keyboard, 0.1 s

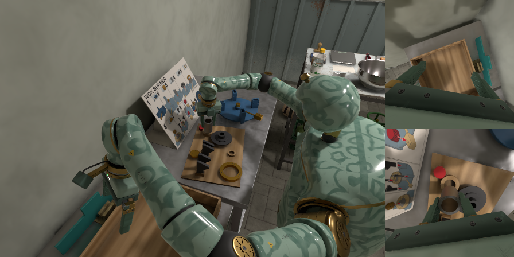R 52 727 882, -1 100 -1, 98 1 21, 44. L -201 507 305, -27 94 -20, -56 2 83, 110. Base. Camera 815, -2 65 76, 100 3 0

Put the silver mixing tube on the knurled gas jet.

R> d13 r3 w16 x10
